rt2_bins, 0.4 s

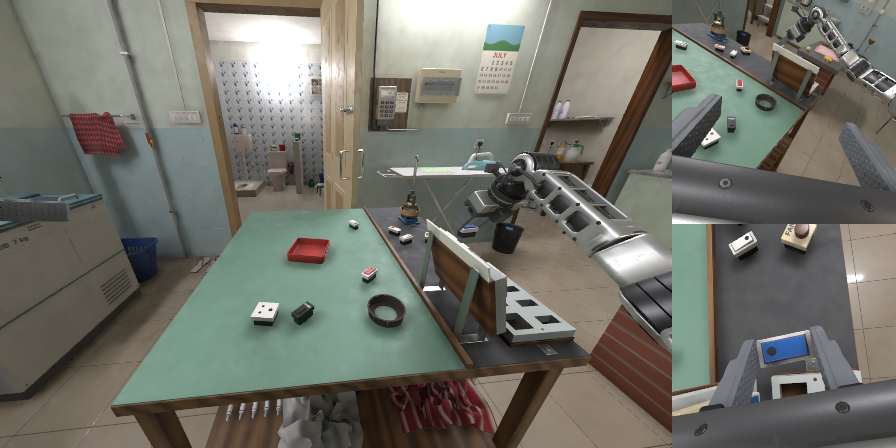R 627 -482 164, 56 2 -83, 3 -100 0, 49. L 348 214 334, 35 -91 -22, -92 -37 10, 110. Base. Camera 131 -17 408, 91 -17 -39, -18 -98 0

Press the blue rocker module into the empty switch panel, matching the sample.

0 81 88 91 127 128 109 165 128 128 128 128 128 128 0 128 128 128
